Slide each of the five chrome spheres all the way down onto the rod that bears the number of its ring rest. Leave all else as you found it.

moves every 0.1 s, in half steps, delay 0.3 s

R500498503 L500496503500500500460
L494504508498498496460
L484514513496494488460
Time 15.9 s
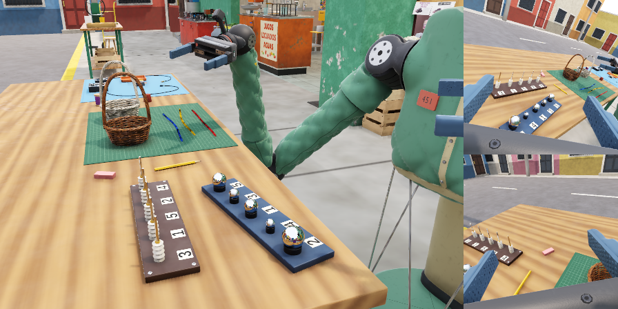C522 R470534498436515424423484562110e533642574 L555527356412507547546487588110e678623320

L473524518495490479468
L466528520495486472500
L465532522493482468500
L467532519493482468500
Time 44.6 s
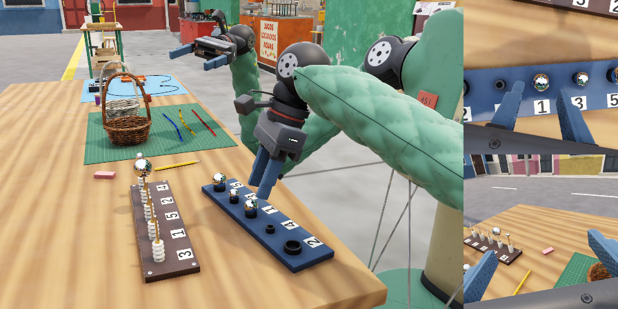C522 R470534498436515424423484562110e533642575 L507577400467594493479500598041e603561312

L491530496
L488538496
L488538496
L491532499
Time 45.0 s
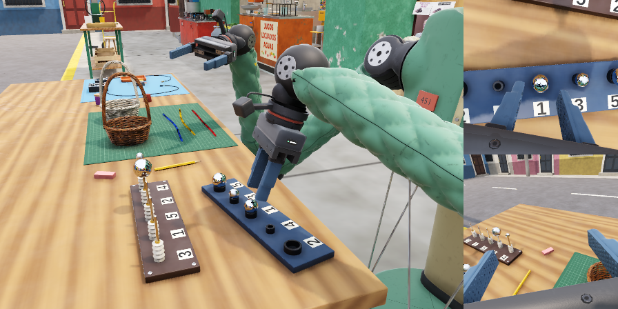C522 R470534498436515424423484562110e533642575 L506580400467594493479500598041e603562312

R503496500 L494520498
hold
hold
hold
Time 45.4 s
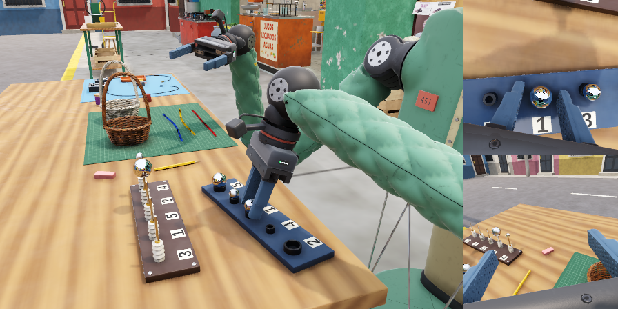C522 R470534498436515424423484562110e533642575 L503587399467594493479500598041e603566313

L503498500500500500460
hold
hold
hold
hold
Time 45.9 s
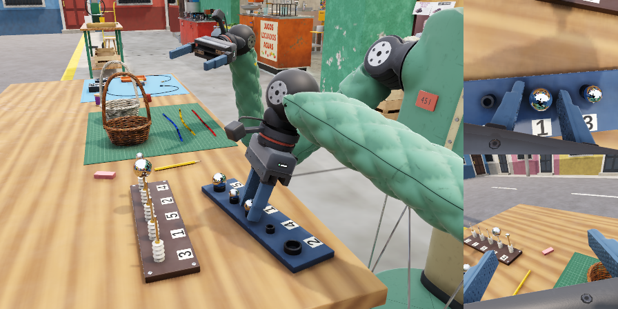C522 R470534498436515424423484562110e533642575 L503587399467594493479500598028e603566313

hold
L498482499
L492466497
L469452488
L447448478500502500500
L429450472500506500500
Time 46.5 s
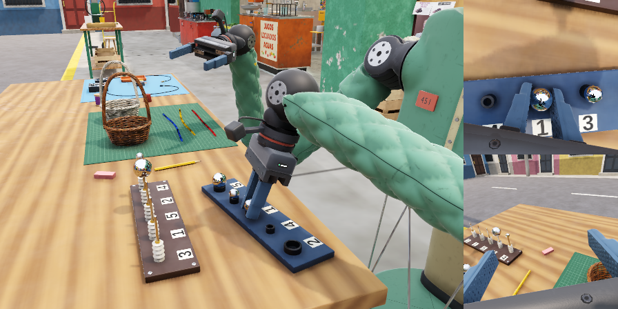C522 R470534498436515424423484562110e533642575 L502585399467594493479500598024e602565313

L419450470499508502500
L414454466499508502500
L412458465499508502500
L418466467499506502500
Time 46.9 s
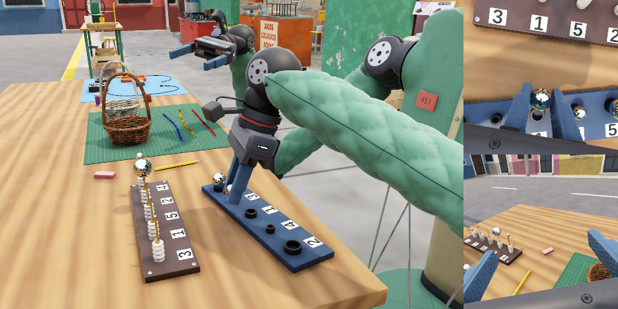C522 R469534498436515424423484562110e533642575 L490575394467594494482500598024e595559316

L425472471500504503500
L435480474
L451492480
L469502485499500502500
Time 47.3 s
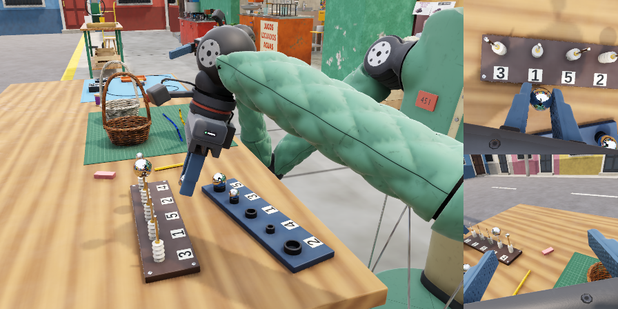C522 R469534498436515424423484562110e533642575 L472568387467594495486500599024e587555321

L483506493
L495504497
hold
hold
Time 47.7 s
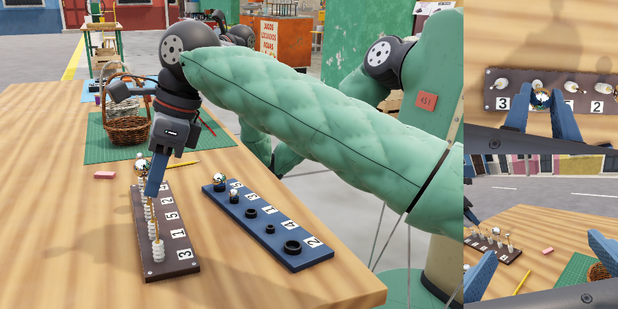C522 R469534498436515424423484562110e533642575 L463567384467594496487500599024e584554324

hold
L503500500
L502504501
L503506500
L503504500
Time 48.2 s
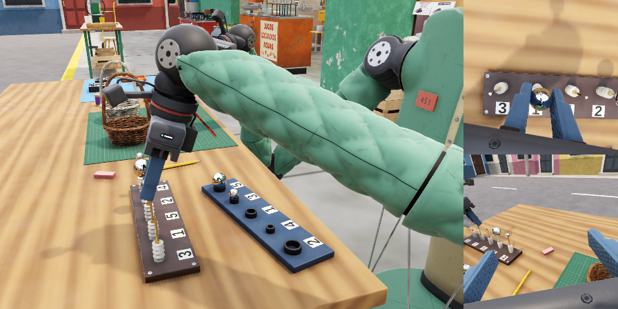C522 R470534498436515424423484562110e533642575 L462568383466594495487500599024e584554324

L503502500
L504502501
hold
L503500500
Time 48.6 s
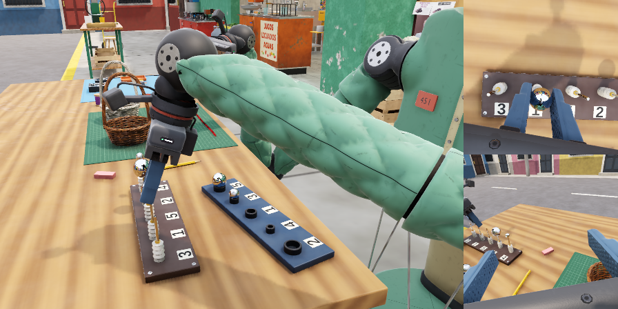C522 R469534498436515424423484562110e533642575 L462570383466594495487500599024e584555324

L503502500
L503504500
hold
hold
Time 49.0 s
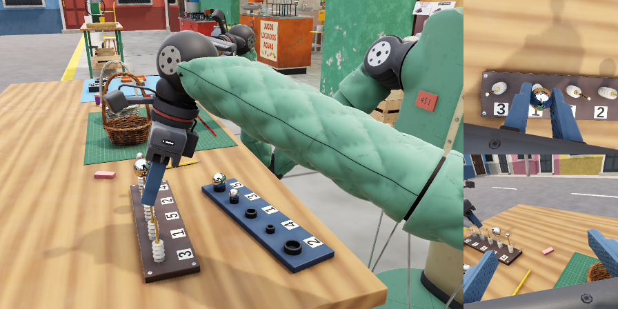C522 R470534498436515424423484562110e533642575 L462570383466594495487500599024e584555324

hold
hold
hold
L503502500
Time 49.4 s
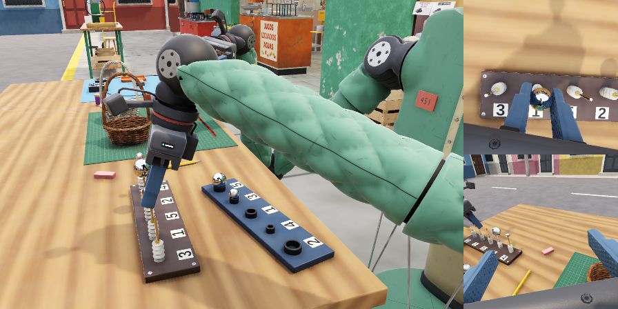C522 R469534498436515424423484562110e533642575 L462571383466594495487500599024e584556324

L503508500
L503510500
L503510500
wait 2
L503502500501500498512
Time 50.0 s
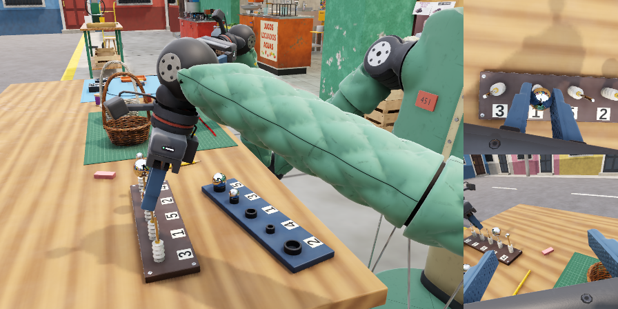C522 R470534498436515424423484562110e533642575 L462573383466594496487500599024e585557323

hold
L503502500500500500500
hold
L503496500
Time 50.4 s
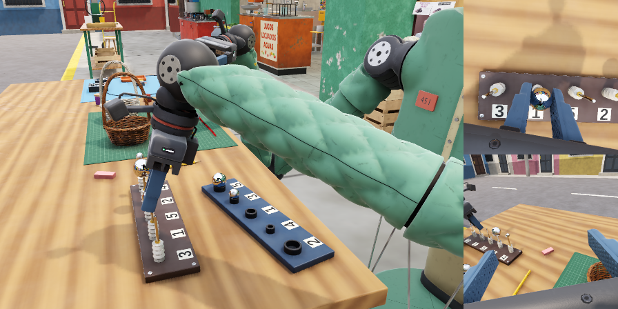C522 R470534498436515424423484562110e533642575 L462574383467594496487500599036e585557324

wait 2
L503480500
L506462502
L513434509
L526422518
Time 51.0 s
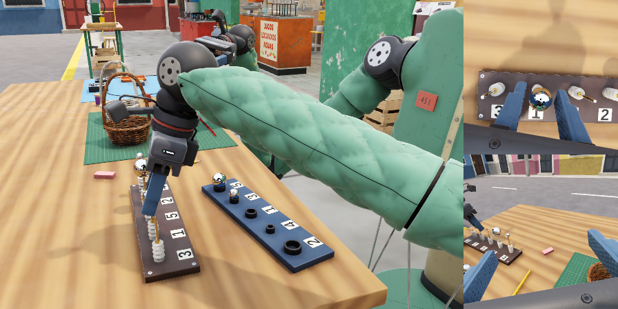C522 R470534498436515424423484562110e533642575 L462574383467594496487500599036e585557324

L549428535500498500500
L569450548
L581482559500496500500
L584508561500496500500
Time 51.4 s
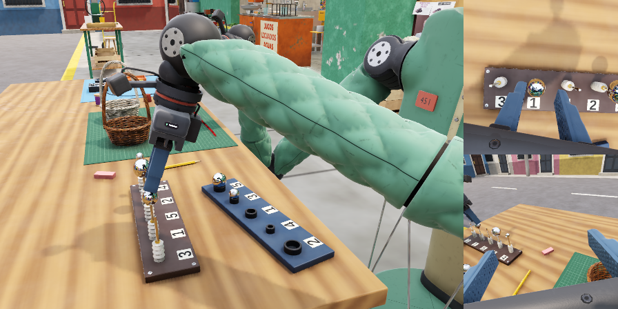C522 R469534498436515424423484562110e533642575 L466561386466594495487500599036e584550323

L582530558e514522490
L579542555501498498500e513526492
L574550555501496498500
L564550548
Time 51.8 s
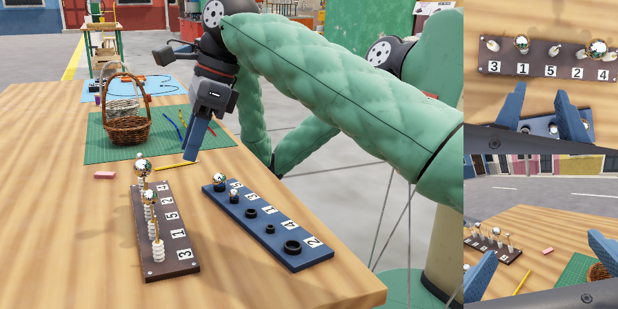C522 R470534498436515424423484562110e533642575 L482558399466594494484500599036e587551321

L551546538
L539540528
L526530516
L514520508
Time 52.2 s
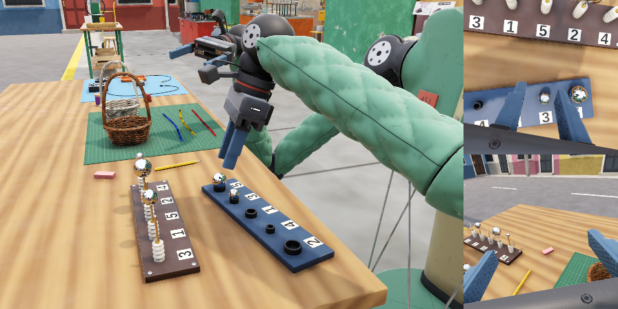C522 R470534498436515424423484562110e533642575 L496569410466594494482500598036e589557320

L508510503
hold
hold
hold
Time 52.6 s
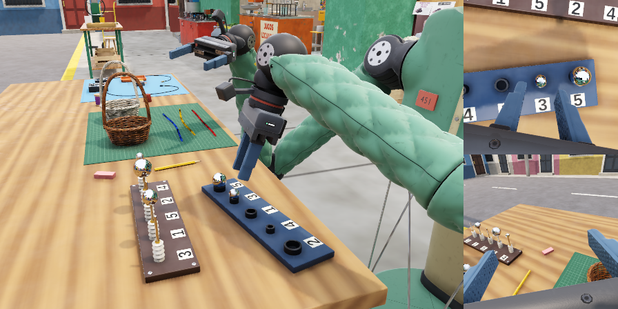C522 R470534498436515424423484562110e533642575 L500575413467594494483500598036e590559320

L497512498
L491528496
L488540496
L488538496
L491528496
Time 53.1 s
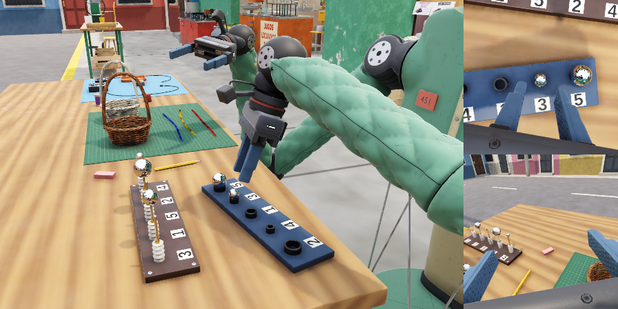C522 R470534498436515424423484562110e533642575 L499577413467594494483500598036e590561320

L494518498
L498508499
hold
hold
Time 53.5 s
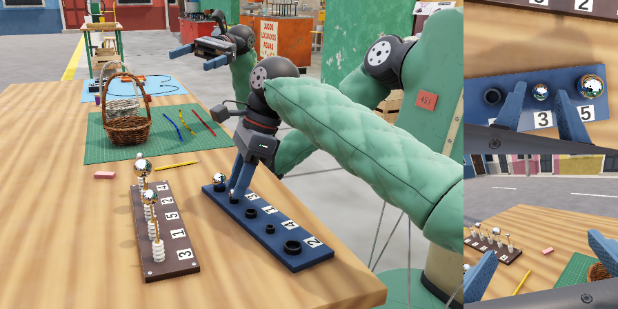C522 R469534498436515424423484562110e533642575 L497585412467594494483500598036e590565321

L503498500499500502464
hold
hold
hold
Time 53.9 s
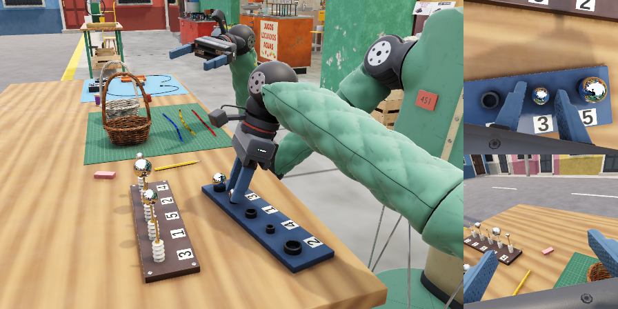C522 R470534498436515424423484562110e533642575 L496586412467594494483500598036e590565321

hold
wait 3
L499480494
L493464485
L478452462
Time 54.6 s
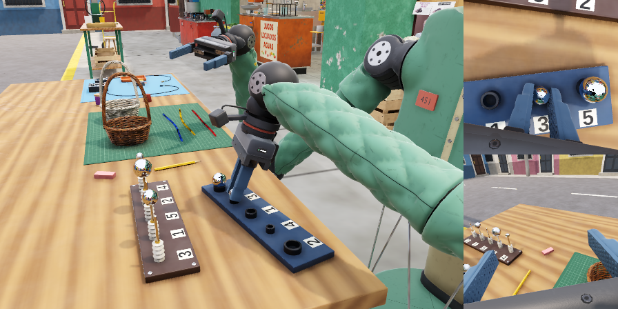C522 R470534498436515424423484562110e533642575 L496586412466594494483501598019e590565321

L461448438
L448448422
L443452414
L442458413500502500500
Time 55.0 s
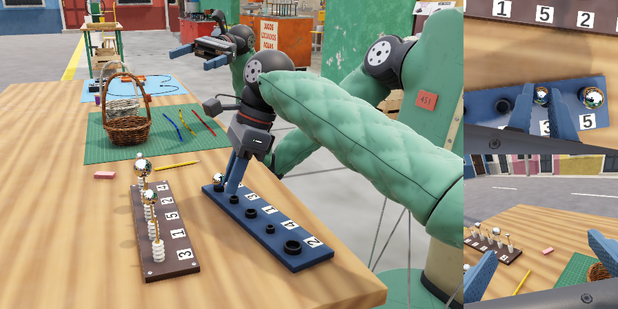C522 R470534498436515424423484562110e533642575 L492577405467594494483501598019e591561319

L441460410
L443468414
L445472418
L455482432
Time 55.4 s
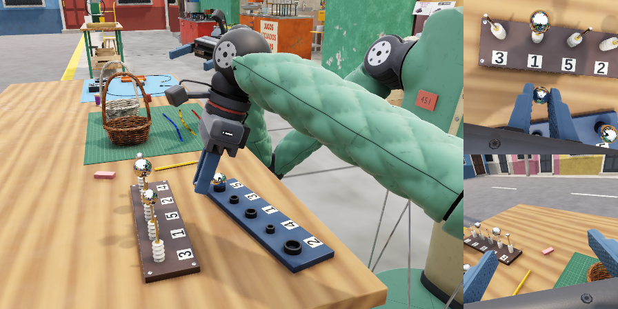C522 R469534498436515424423484562110e533642575 L479569387467594494484500599019e593555318

L465492446
L478504462
L489508478
L496506492
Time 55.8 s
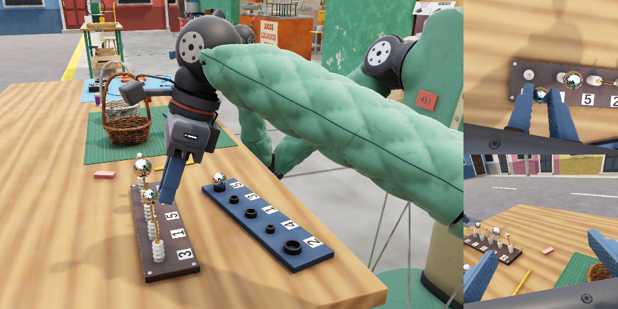C522 R469534498436515424423484562110e533642575 L470565373467594494484500599019e592553317

hold
L503498500
hold
hold
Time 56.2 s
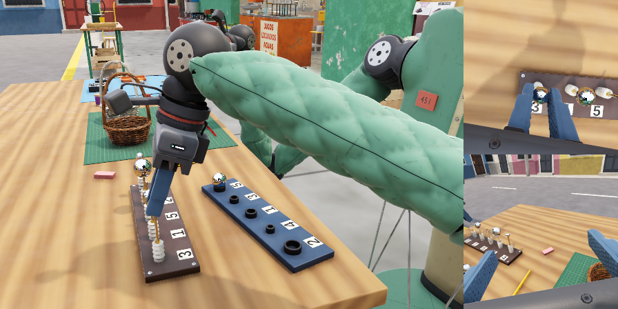C522 R470534498436515424423484562110e533642575 L467567369467594494484500599019e592553317

hold
L502500501
L502502501
L502504501
L503502500
L503502500
L503500500
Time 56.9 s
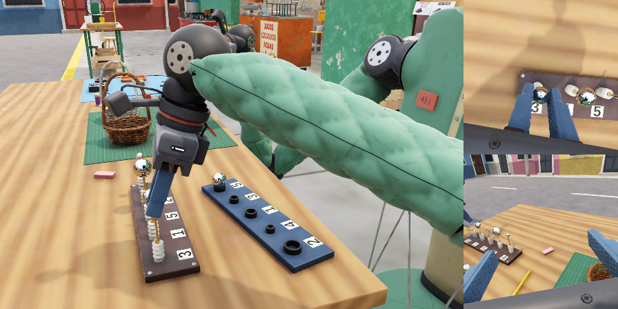C522 R470534498436515424423484562110e533642575 L467568369467594494484500599019e593554317

L503502500
hold
L503502500
L502502501
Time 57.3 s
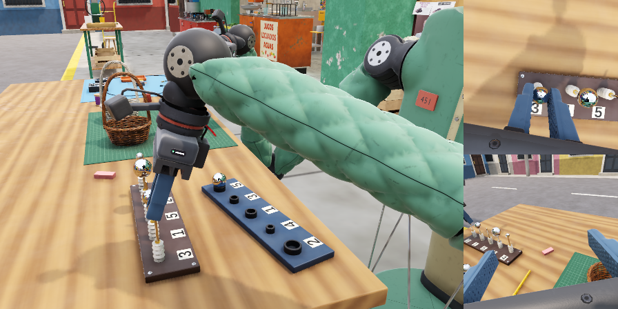C522 R470534498436515424423484562110e533642575 L467569369467594494484500599019e593554317

hold
hold
hold
L503502500
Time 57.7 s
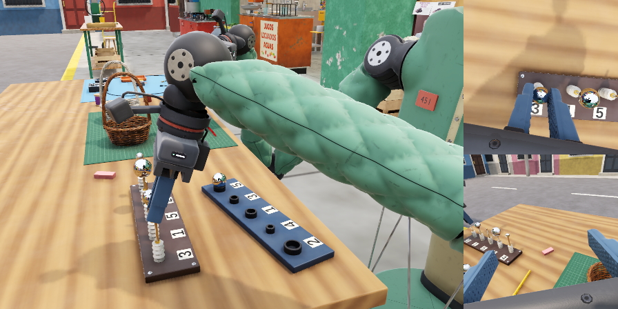C522 R470534498436515424423484562110e533642575 L467570369467594494483501599019e593555317

L503506500
L503508500
L503506500
hold
hold
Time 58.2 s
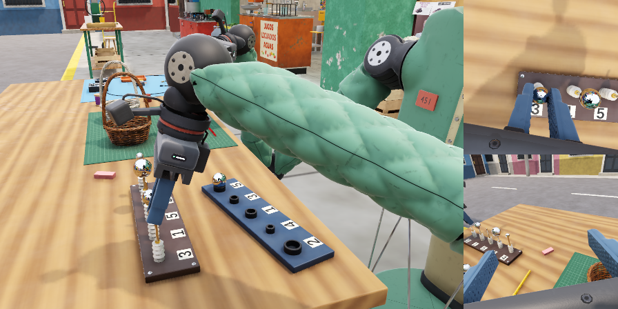C522 R470534498436515424423484562110e533642575 L467571369467594494484501599019e593556317

L503502500500500500528
hold
hold
hold
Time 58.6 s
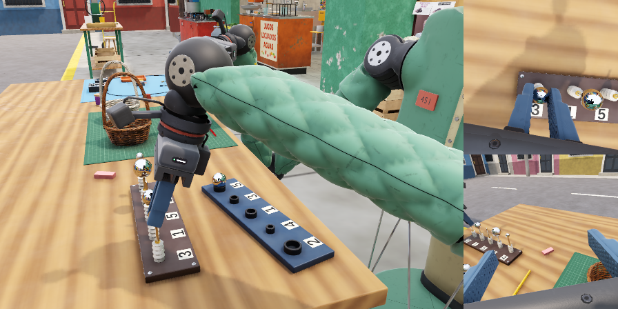C522 R470534498436515424423484562110e533642575 L467571369466594494484501599019e593556317

hold
hold
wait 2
L502480501
L504462505
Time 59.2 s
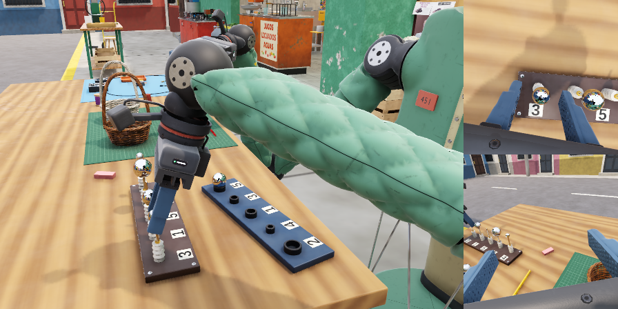C522 R470534498436515424423484562110e533642575 L467572369467594494484501599047e593556317

L511442522
L522434542
L532446566500502500500
L540466582
L545490593
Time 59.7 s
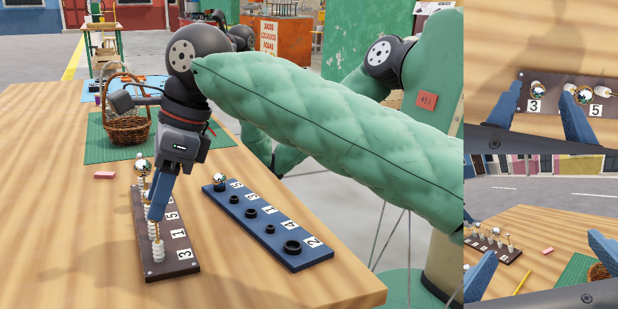C522 R470534498436515424423484562110e533642575 L468564372466594494483500599047e591551318

L545504593502502501500e478504517
L543518592
L545524593500502500500
L544530590500502500500
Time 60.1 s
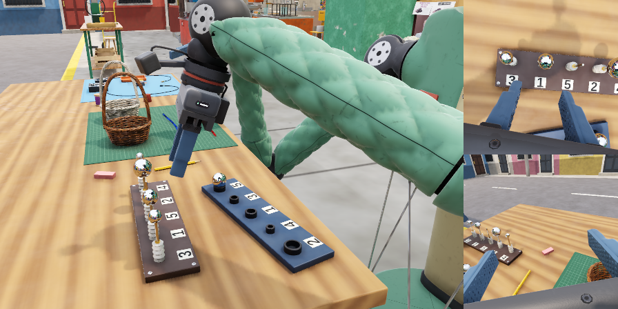C522 R470534498436515424423484562110e533642575 L475558387466594494484501599047e589550320

L544536587
L540540579501502498500
L534540573
L530536558
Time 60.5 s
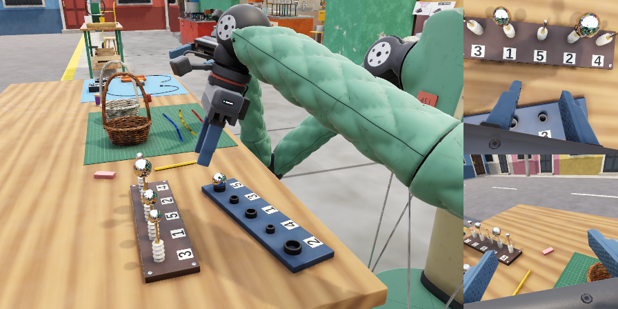C522 R469534498436515424423484562110e533642575 L485564409465594494486500599047e583553324

L523530543
L516524526
L508518516
L505508506
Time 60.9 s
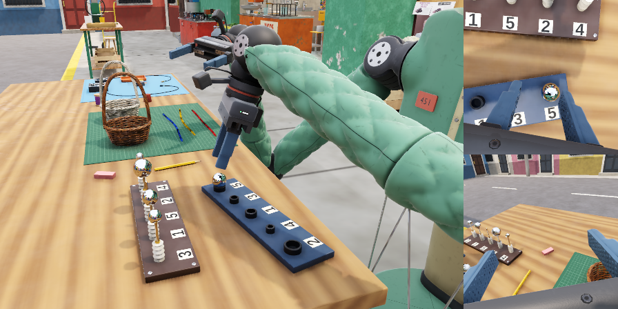C522 R469534498436515424423484562110e533642575 L491573423466594495486500599047e579558328

hold
L503498500
L503498500
hold
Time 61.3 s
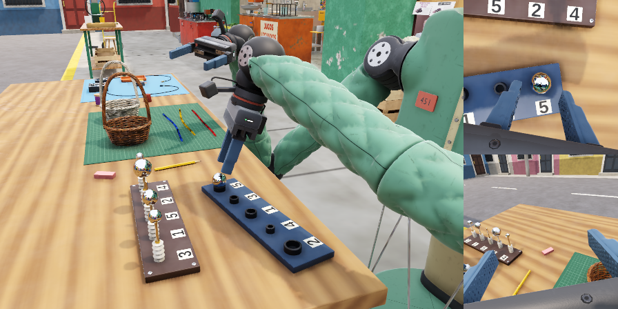C522 R470534498436515424423484562110e533642575 L492576426466594495486500599047e579559329

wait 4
L498512496
L491528496
L488540496
L487538498
L490530498
L494518498
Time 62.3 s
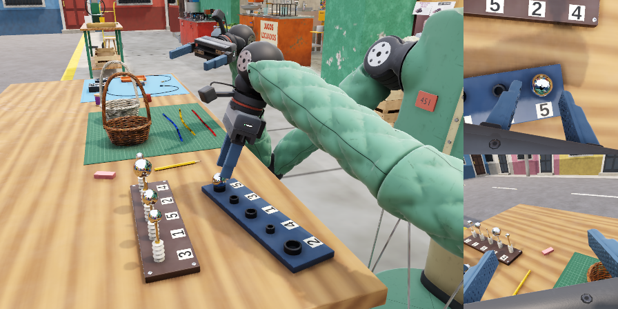C522 R470534498436515424423484562110e533642575 L491579426466594495486500599047e579561329

L500508500
hold
hold
hold
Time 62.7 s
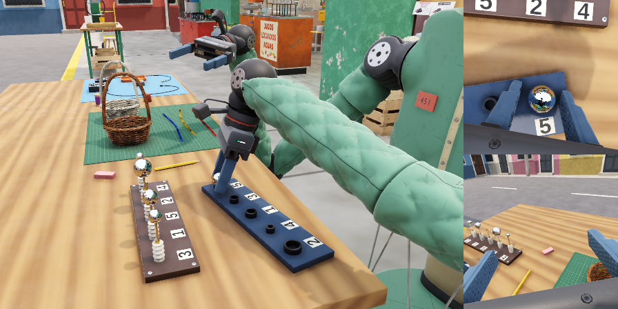C522 R469534498436515424423484562110e533642575 L488587425466594495486500599047e579565330

L501496498500500500460
L501496498500500500460
L503496500500500503460
L503496500500500503460
L503498500500500500471
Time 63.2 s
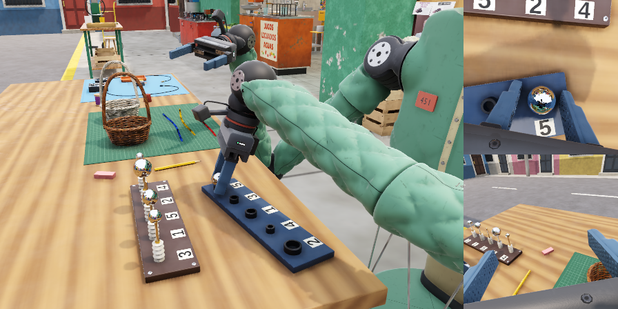C522 R470534498436515424423484562110e533642575 L488587425466594495486500599045e579565330

hold
hold
hold
hold
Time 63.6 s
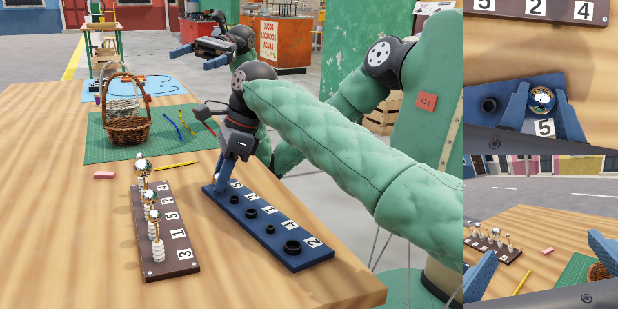C522 R470534498436515424423484562110e533642575 L488587425466594495487500599029e579565329

hold
L502484497
L496468492
L479452478
L460446462500502500500
L445446449
L440450443500504500500
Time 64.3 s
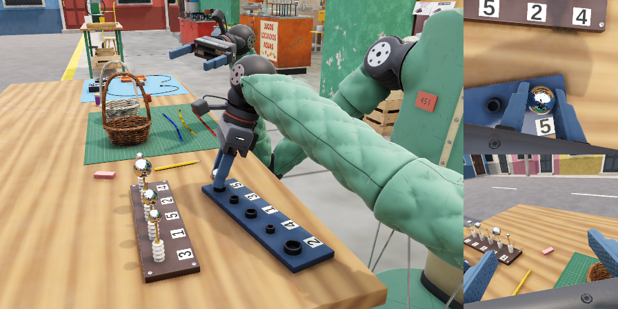C522 R470534498436515424423484562110e533642575 L486582423466594495487500599029e579562329

L437454441
L435456440500504503500
L439464445
L446472448499502502500
